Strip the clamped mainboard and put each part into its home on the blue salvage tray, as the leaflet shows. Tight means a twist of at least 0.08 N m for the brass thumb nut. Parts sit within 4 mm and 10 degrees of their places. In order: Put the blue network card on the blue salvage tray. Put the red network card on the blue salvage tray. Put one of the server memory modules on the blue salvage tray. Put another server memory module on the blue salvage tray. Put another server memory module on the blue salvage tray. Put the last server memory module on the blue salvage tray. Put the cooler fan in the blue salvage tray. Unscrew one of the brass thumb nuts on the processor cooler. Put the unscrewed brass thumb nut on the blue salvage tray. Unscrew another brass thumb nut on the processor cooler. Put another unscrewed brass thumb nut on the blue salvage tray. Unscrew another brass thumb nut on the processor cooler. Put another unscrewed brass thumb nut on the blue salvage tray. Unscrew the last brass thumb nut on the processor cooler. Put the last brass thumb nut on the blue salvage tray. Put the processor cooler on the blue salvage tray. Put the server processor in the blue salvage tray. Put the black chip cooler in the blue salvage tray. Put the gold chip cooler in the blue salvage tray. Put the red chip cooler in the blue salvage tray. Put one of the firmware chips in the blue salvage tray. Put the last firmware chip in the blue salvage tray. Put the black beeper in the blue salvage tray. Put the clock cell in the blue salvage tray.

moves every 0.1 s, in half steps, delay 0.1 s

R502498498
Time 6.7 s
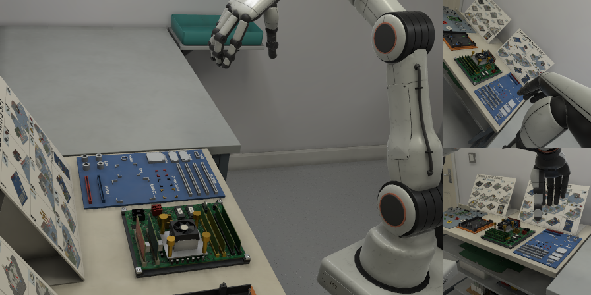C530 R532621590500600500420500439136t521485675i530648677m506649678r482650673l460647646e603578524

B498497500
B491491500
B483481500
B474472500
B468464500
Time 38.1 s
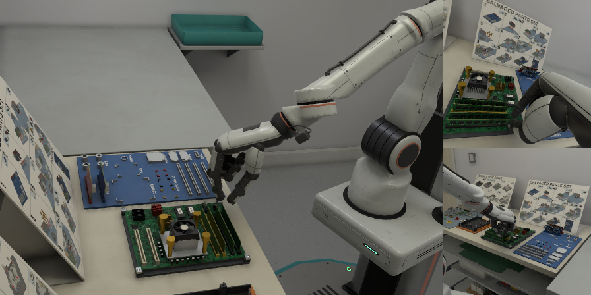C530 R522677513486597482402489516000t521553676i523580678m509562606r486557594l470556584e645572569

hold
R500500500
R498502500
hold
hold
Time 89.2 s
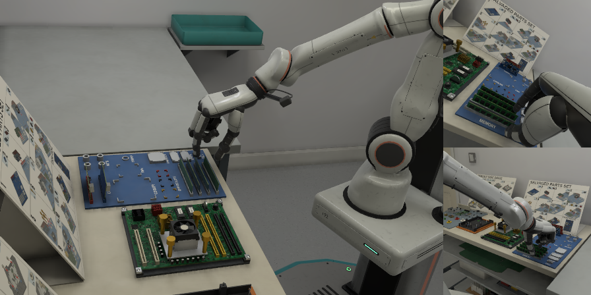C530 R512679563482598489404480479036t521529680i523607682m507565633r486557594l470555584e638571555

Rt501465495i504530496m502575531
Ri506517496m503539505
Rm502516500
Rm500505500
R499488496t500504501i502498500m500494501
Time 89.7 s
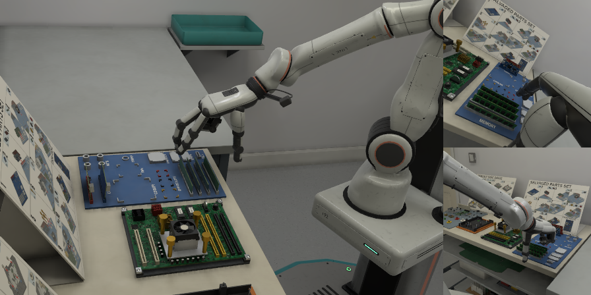C530 R512679563482598489404480479136t522485675i532644678m509647678r486557594l470555584e638571555

R498456482t500510501i501493499m500488500
R495436458502500498500t500515501i501493499m500488500
R490450424505498495500t500514500m500489500
R484474397505496493500t500512500i500494499m500488500
R484490387503496493500t500513500i500489500m500488500
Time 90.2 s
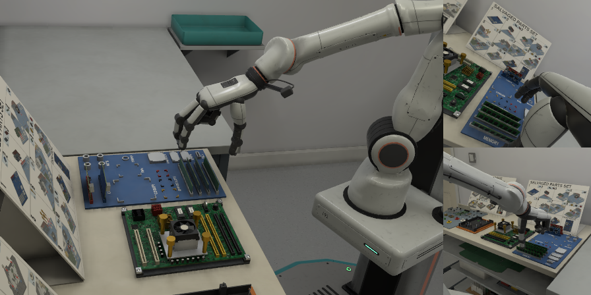C530 R510669551485599491404484478111t522501676i534635678m509633678r486557594l470555584e644572555

R484496385503496493500t500514500i500488500m500488500
R484498387503496493500t500512500i500488500m500488500
R484498387503496493500t500511500i500488500m500488500
R485500382503496493500t500510500i500488500m500489500
R484502375503496493500t500502500i500495500m500495500
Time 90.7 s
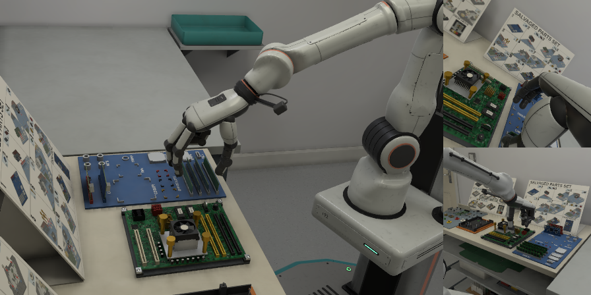C530 R506668521493600496404492474073t522520676i534616678m509613678r486557594l470555584e636570561

R483500371503496493500t500502500i500495500m500497500
R483500369503496493500t500498500i500499500
R484502377503496493500r500500499l500500499
R487506388503498495500t500501500i500498500r500500501l500500501
R489506420502498498500i500499500m500499500r501500500l501500500
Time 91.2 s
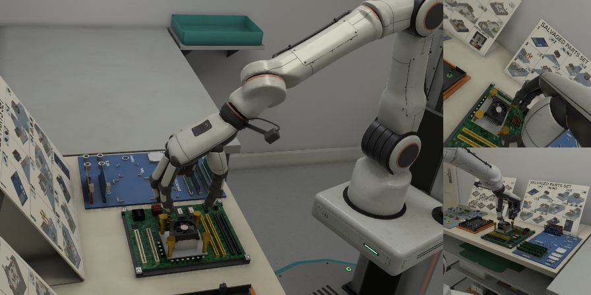C530 R501668488499600502404500471067t522521676i534610678m509608678r486557593l470555584e617571553

R497504466r500500499l501500499
Ri500499500r500499500l501500500
R501498506t500501500r500500499l500500499
Rt500502500m500501500r500500501l500500501
R501508504
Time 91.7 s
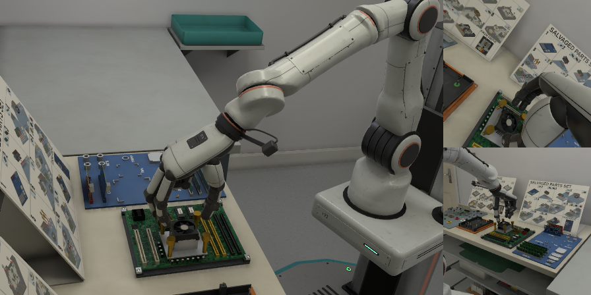C530 R500669480500600502405500470064t522523676i534608678m509608678r486557593l470555584e612572548

R501524504500500498500
R499534504
R499532504
R500520502
R502508502
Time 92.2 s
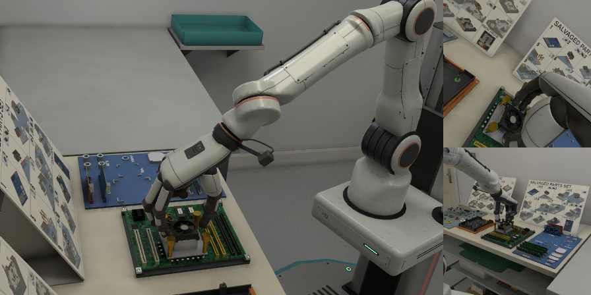C530 R500676481501600502405501470063t522525677i534608678m509608678r486557594l470555585e610572547

hold
hold
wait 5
Rt499504500i500495500m500495500
hold
Rt500504500i500495500m500495500
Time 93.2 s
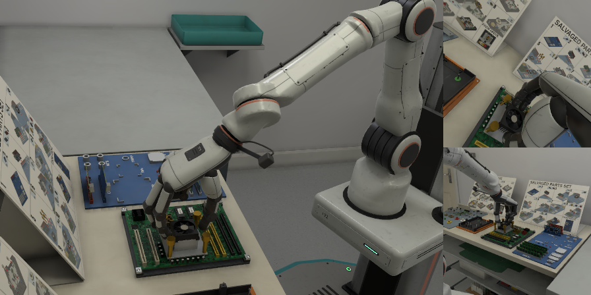C530 R500677481501600502405501470058t521526677i534606678m509606678r486557594l470555585e609572547

Rt500504500i500495500m500495500
Rt500504500i500495500m500495500
Rt500504500i500495500m500495500
Rt500499500i500499500m500499500
Rt500506499i500497499m500497499r500500499l500500499
Rt501513498i499494499m500495498r500500496l501500496
Rt501518496i499492498m500492497
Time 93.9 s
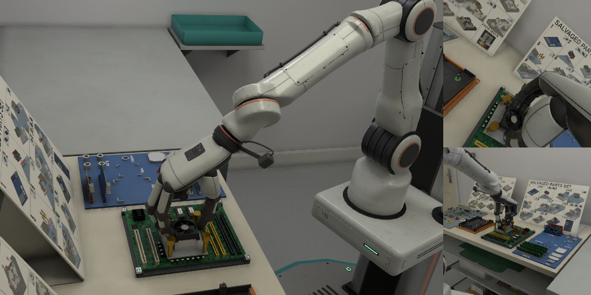C530 R500676481501600502405501470048t521530677i534599678m509600678r486557594l470555585e609572547

Ri499492498r500500496l501501496
Rt501517497i499490498m500491498r500500496l501501496
R500490502r500500496
R500478502r500501496l501501497
R499464506m499491497r500501496l500501497
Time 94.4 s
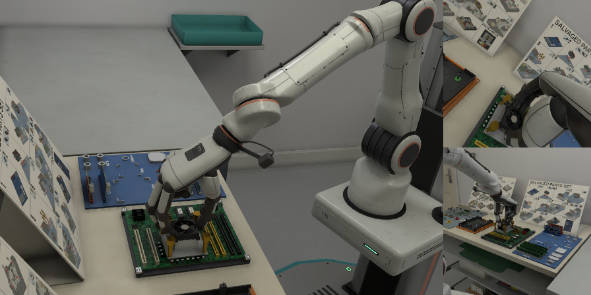C530 R500676481501600502405501470045t521532676i534598678m509599678r486557587l470556578e610572547

R496456511
R483462536t502518496r499501496l500501497
R462482573
R446496601
R441500608r500502498l500501498
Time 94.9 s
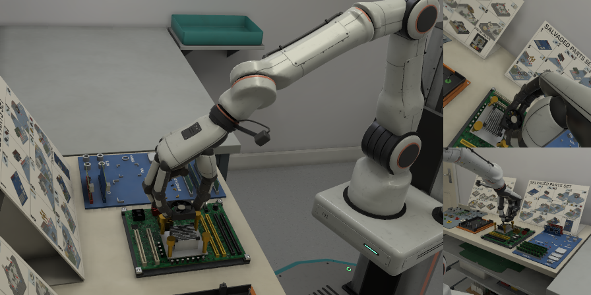C530 R496668489501600502405501470045t521532677i534598678m509598678r486558582l470558574e612572550

R443498606500502500500
R443498608
R443498608i499491498r499502499
R443500608
R443498608
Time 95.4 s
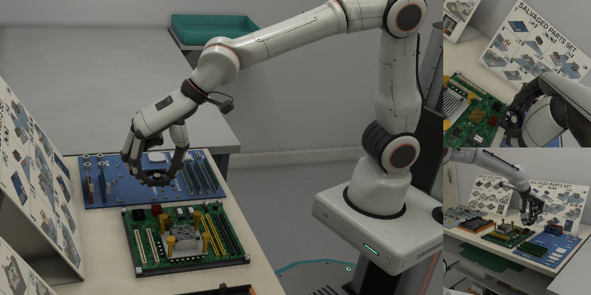C530 R480668518502600501405502470045t521532677i534598678m509598678r486560580l469559572e605573554

R445498608
R446504603
R449514597
R457532578
R475552548
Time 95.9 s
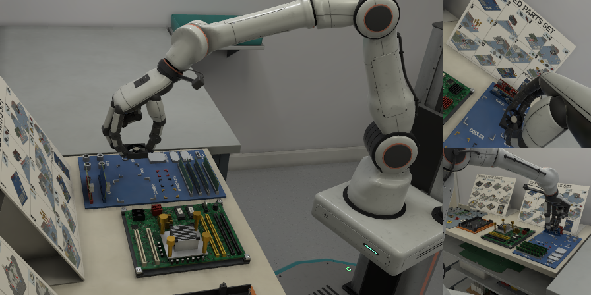C530 R465669546502600501405502470045t522532677i534598678m509598678r485561579l469559572e593576559

R490564522
R499564506
R502546500501500504500
R504522499
hold
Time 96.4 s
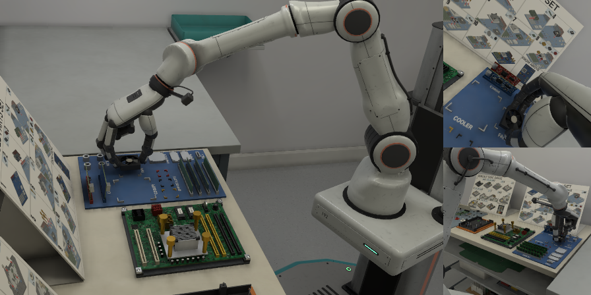C530 R461685553501600501405502470045t522532677i534598678m509598678r485561579l469559572e586580561

R502496500
hold
hold
hold
R504498497
hold
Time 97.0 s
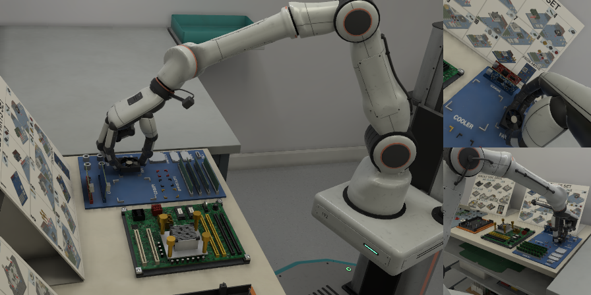C530 R461685553500600501405501470045t522532677i534598678m509598678r485561579l469559572e586580561

hold
hold
R500504500
R500510500500498498500
R500512500t500518496
R500508502
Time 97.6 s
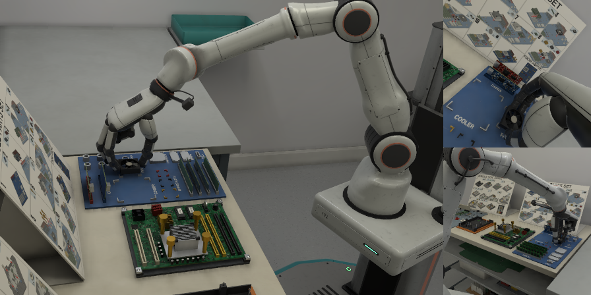C530 R461686553501600501405501469045t522532677i534598678m509598678r485561579l469559572e585580561

R502504502
hold
R502498500
hold
hold
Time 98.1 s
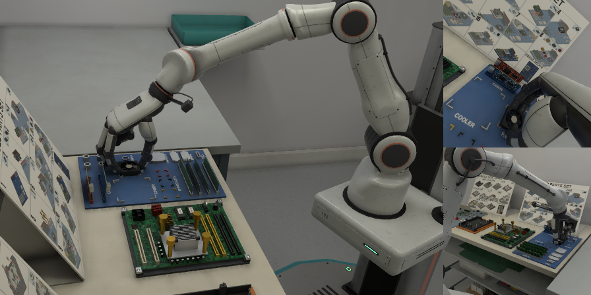C530 R461688553501600501405502469045t521532676i533598678m509598678r485561579l469559572e584581561

hold
Rt501512498i499494499m500495499
Rt500503500i500499500m500499500
Rt500499500i500501500m500501500
Rt500499500i500501500m500501500
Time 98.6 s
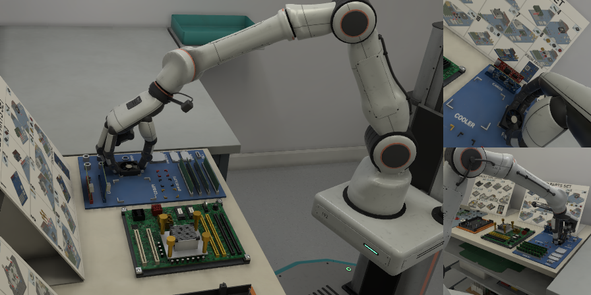C530 R461688553501600501405502469046t521532677i533598678m509599678r485561579l469559572e584581561

Rt500498500i500502500m500502500
Rt500498500i500503500m500503500
Rt500494500i500508500m500508500r500499502l500499502
Rt500496500i500506500r501495505l501497507
Rr500499507l500498505
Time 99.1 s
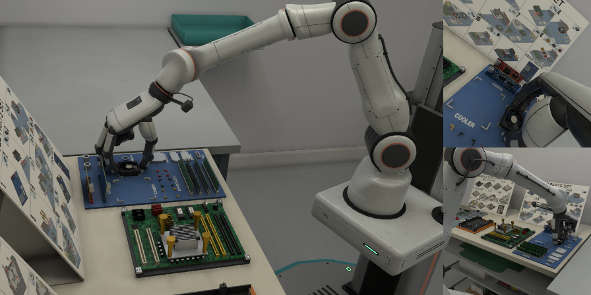C530 R461688553501600501405501469057t521526677i534605678m509605678r486560581l469558573e584581561

Rt501500500r500499505l501497505
Rr500500503l501499506
Rr500501505
Rr500501505
Rr500500503l501500502
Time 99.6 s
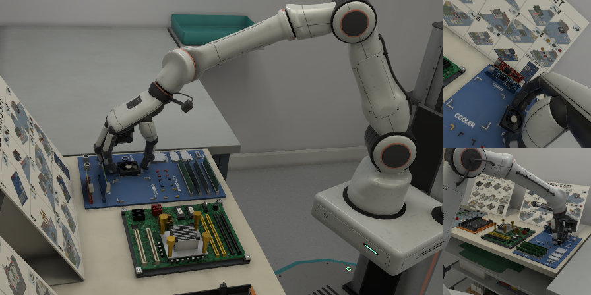C530 R461688553501600501405501469061t521525677i534607678m509607678r486559589l470555583e584581561

Rr500499502l501500502
Rr500499502
R502488500r500499502l500500501
R502468500
R502460500
R502476500
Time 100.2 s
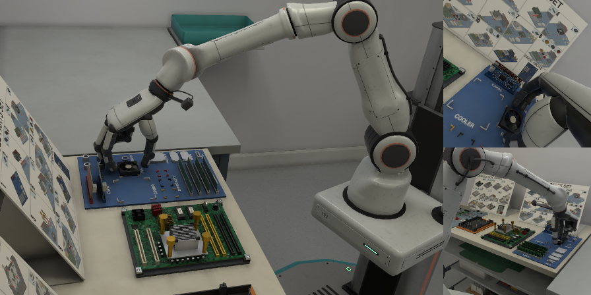C530 R461685553501600501405501469061t521525677i534607678m509608678r486557593l470555585e585580561

Rm500499500
R502500500
hold
R502482500t500506500i500494500m500495500
R504448499500502500500t500511500i500489500m500490500
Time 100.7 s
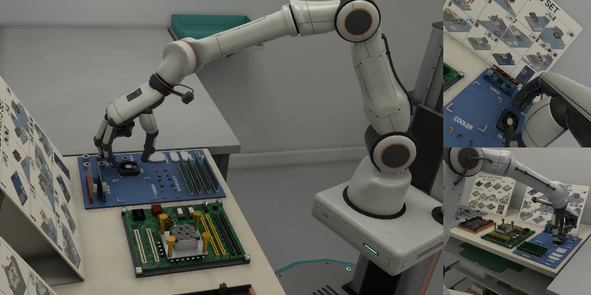C530 R461682553501600501405502469060t521525677i534607678m509607678r486557593l470555585e586580561

R510428490500510500500t500512500i500487500m500488500
R523434473500524500500t500511500i500487500m500487500
R532448459500534500500t500510500i500494500m500494500
R536468456502536500500t500503500i500495500m500494500
R534486456502536500500t500504500
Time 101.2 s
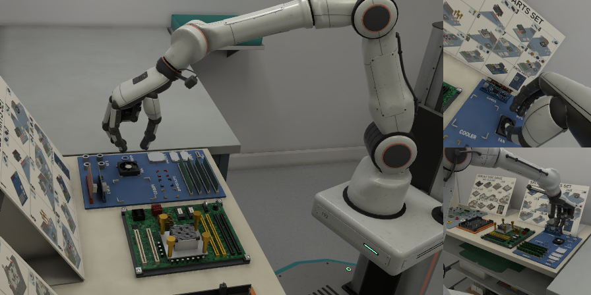C530 R465668548501600500401501485029t522541677i534590678m509591678r486557593l470555585e596576558

R534498456502536500500t500500499l500500499
R536500456500538500500t500501500l501500500
R537500451500540500500t500501500
R538500449502542498500
R543500444502548498500
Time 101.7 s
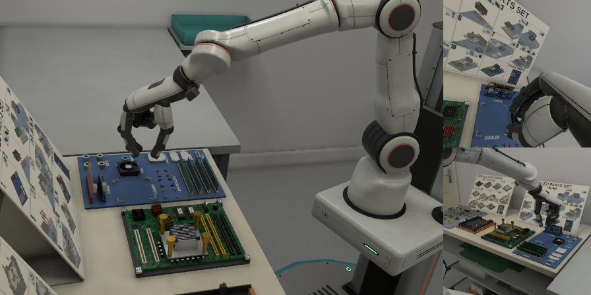C530 R474666536501600500402501521023t522543677i534588678m509588678r486557594l470555585e604573554

R550500436502556500500
R553500432502558500500
R554500427502560498500
R554502427501562496500
R556502427501560496500
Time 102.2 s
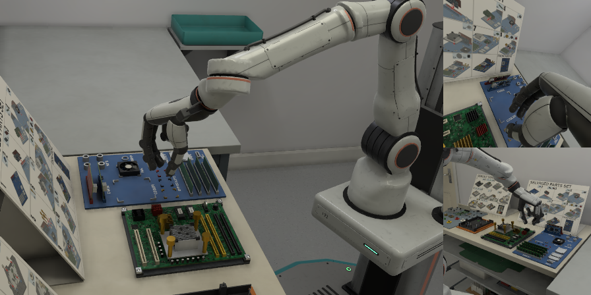C530 R486666519499600500425499566022t522544677i534588678m509588678r486557594l470555585e603574546

R557502429501560496500
R557502429501562496500
R555506429499560496500
R553512430499558496500
R542530446499546496500
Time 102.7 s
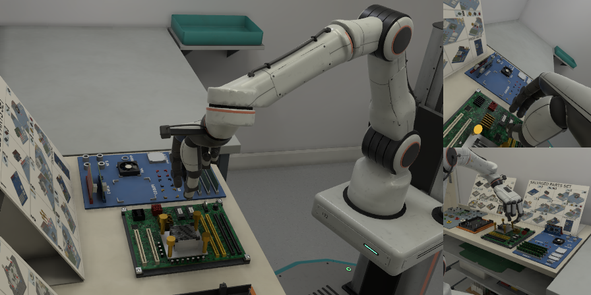C530 R500666500499600501473499596022t522544677i534588678m509588678r486557594l470555585e594581532

R524552470499526496500
R512548489
R506524499499502496500
hold
hold
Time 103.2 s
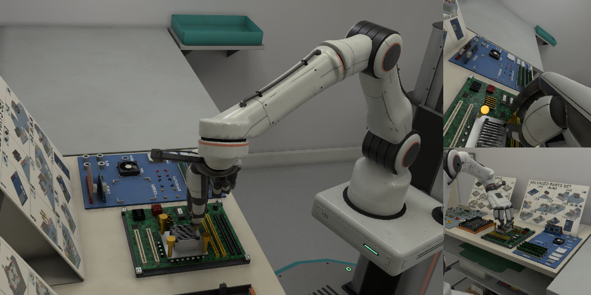C530 R506675492500600501496499600022t522544677i534588678m509588678r486557594l470555585e588587524

hold
hold
hold
R499500504
hold
hold
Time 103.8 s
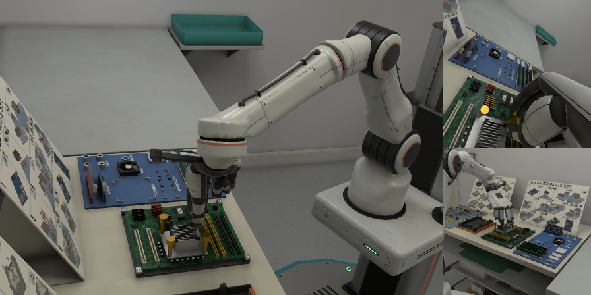C530 R506675492501600501496499600022t522544677i534588678m509588678r486557594l470555585e588587524

hold
Rt499503500i500495500m500496500
Rt499505500i500494500m500494500
Rt500505500i500493500
Rt500502500i500493500m500494500
Rt500499500i500493500m500494500
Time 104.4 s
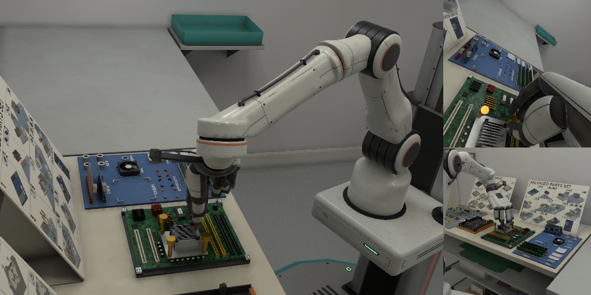C530 R506675492501600501496499600013t521548677i534581679m509582678r486557594l470555585e588587524

Ri500493499m500494499
Rt500503499i500497499m500499499
Rt502516496i498494497m500495497r500500498l500501498
Rt503527491i497489496m499490495r500500496l500500496
Rt504533488i496485494m499486493r500500496l501500496
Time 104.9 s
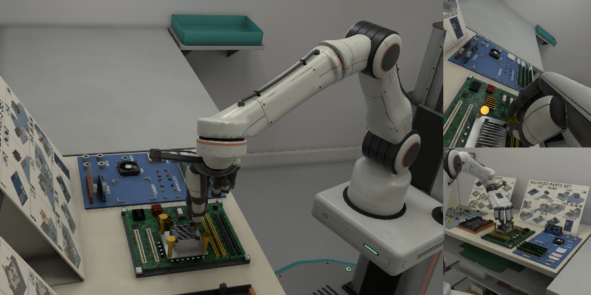C530 R506675492501600501496499600008t521549677i534577678m509579678r486557593l470556584e588587524

Rr500500496l501501496
Ri496484493m499486493r500500496l501501496
Rr500500496
Rr500501496l500501497
Rr499501496l500501497
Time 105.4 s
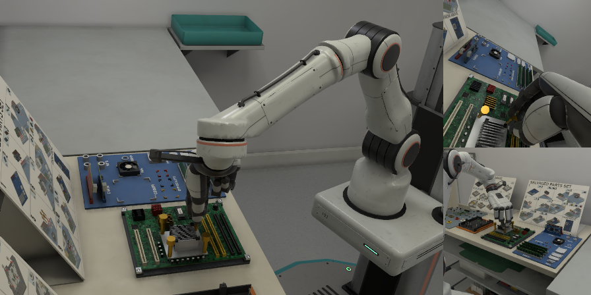C530 R506675492501600501496499600005t521550676i534576678m508577677r486557586l470556578e588587524

hold
Rr499501496l500501497
hold
hold
Rr500502499l500501499
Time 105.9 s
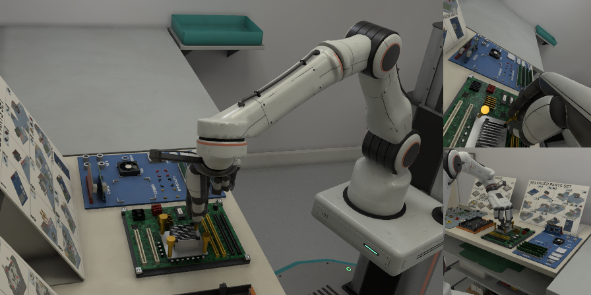C530 R506675492501600501496499600005t521550676i534576678m508577677r486559581l469558573e588587524

R502498502498496500500
R502498500498484500500
R504498497500470500500t503531488r500502499
R504498497500462500500
R504498497500458500500
R504498499500452500500
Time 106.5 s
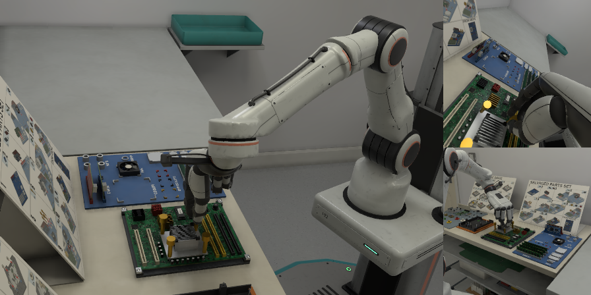C530 R506675492501600501477500597004t523551676i534577678m508577677r486561580l469559573e592583527

R502498502498444500500
R502498502498430500500t498528489i495481492m500488494
R502498502498418502500
R502498502498410502500t495528489m500490495
R502498502498406500500
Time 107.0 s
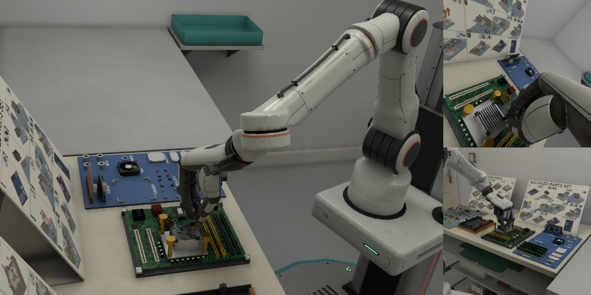C530 R506675492501600502427500569004t526552676i534578679m508575677r486561579l469559572e605575538

R504498501498414500500
R503498504498428502500
R503496504498458502500
hold
R502498502498498500500
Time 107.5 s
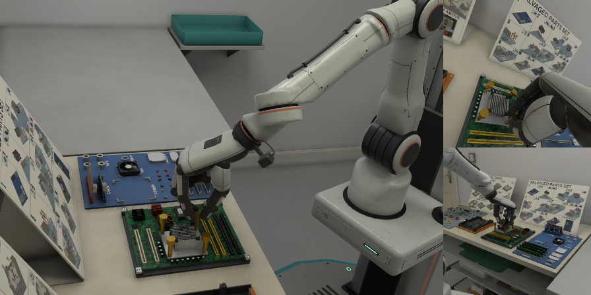C530 R506675492500600502400500506004t523552676i534578679m508577678r486561579l469559572e616571551

Rt497528489m500487494
hold
Rt497521493i497486495m500490496
Rt499507498i499495499m500497499
Rt500499500i500501500m500501500
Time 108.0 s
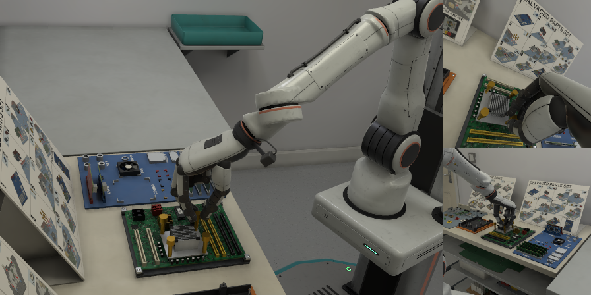C530 R506675492500600502400500504004t523552676i534578679m508577678r486561579l469559572e617571551

Ri499502500
R500498502t500498499i499502499m500501499
Rt500498500i499502500m500502500
Rt500494500i499506499m500507500r500499502l500499502
Rt499493500i499509499m501510500r500500505l500500504
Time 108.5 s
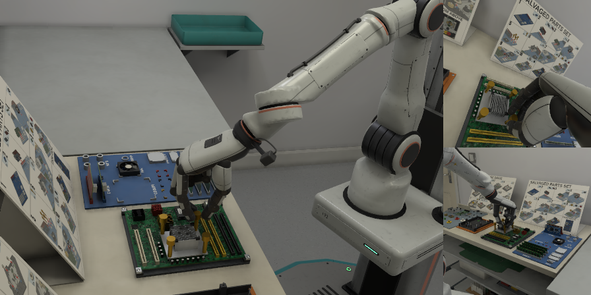C530 R507675492500600502400500505010t523549676i534582679m507580678r486561579l469559572e617571551

Rt499496501i500509499m501509500r500499506l501497507
Rt499499500i500503500m501503500r500495507l501499504
Rt499501500i500499500r500496506l502497505
R498498500t499501500r500498506l501499506
Rr500501505l501498504
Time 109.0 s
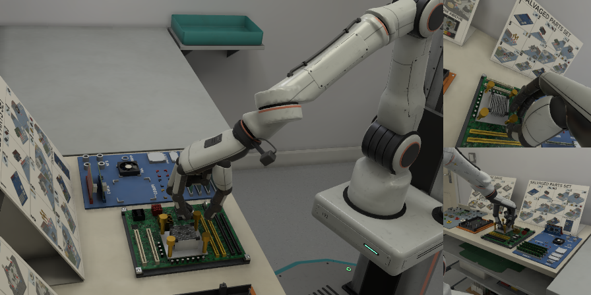C530 R507675492500600502400500505024t522544676i533590678m509589678r486557588l469557579e617571551

Rr500500503l500500503
Rr500500502
hold
hold
R503500514
R505500523
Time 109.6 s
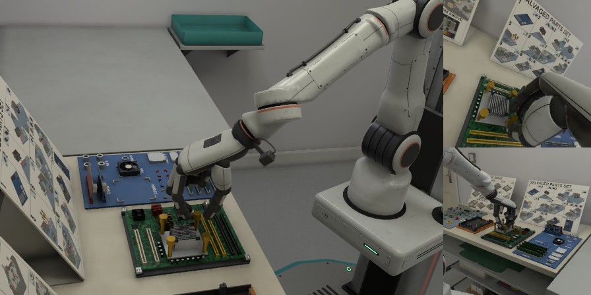C530 R506675492500600502400500505023t522545677i533589678m509589678r486557594l470556584e617571551

R512498520
R518498508
R517498494
R513500483i500495499
R510502478i500492499
